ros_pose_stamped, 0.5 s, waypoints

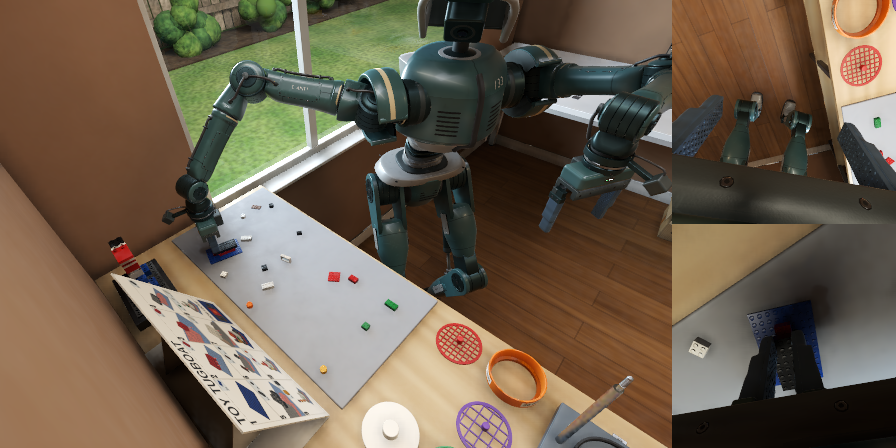R 44 -704 44, 0 0 -100, -98 -21 0, 16. L 475 23 311, 0 0 -100, 0 -100 0, 110. Base. Camera 851 -540 797, -71 18 -68, 28 96 -4
right_pose: {position: {x: 0.0440, y: -0.7038, z: 0.0440}, orientation: {x: -0.777, y: 0.629, z: -0.002, w: 0.000}}
right_gripper: {position: 0.0158}
left_pose: {position: {x: 0.4749, y: 0.0231, z: 0.3108}, orientation: {x: 1.000, y: 0.000, z: 0.000, w: 0.002}}
left_gripper: {position: 0.1100}
base: {forward: 0.0000, left: 0.0000, turn_left: 0.000}

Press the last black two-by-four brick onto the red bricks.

right_pose: {position: {x: 0.0449, y: -0.7026, z: 0.0294}, orientation: {x: -0.779, y: 0.627, z: 0.001, w: 0.001}}
right_gripper: {position: 0.0157}
left_pose: {position: {x: 0.4751, y: 0.0207, z: 0.3104}, orientation: {x: 1.000, y: 0.000, z: 0.000, w: 0.000}}
base: {forward: 0.0000, left: -0.0001, turn_left: 0.000}
